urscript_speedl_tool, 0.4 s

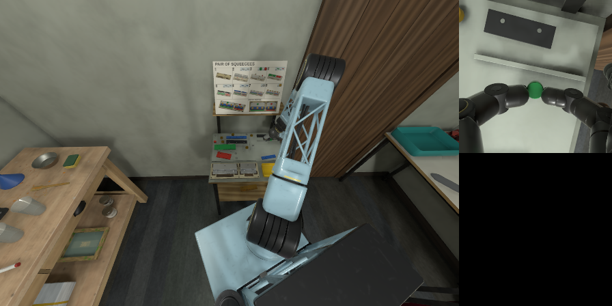R 331 883 849, -6 93 36, 98 -1 18, 14, tips 0 -20 158, 30 95 176, 0 17 160, -30 97 175. Camera 935, 0 78 63, 100 0 0

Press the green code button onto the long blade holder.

speedl(in_tool([-0.095, -0.237, -0.038, 0.14, -0.03, -0.35]), a=5)
rq_move(255)
set_thumb([0.000, 0.000, 0.000])
set_index([0.000, 0.000, 0.000])
set_middle([0.000, 0.000, 0.000])
set_ring([0.000, -0.003, 0.001])
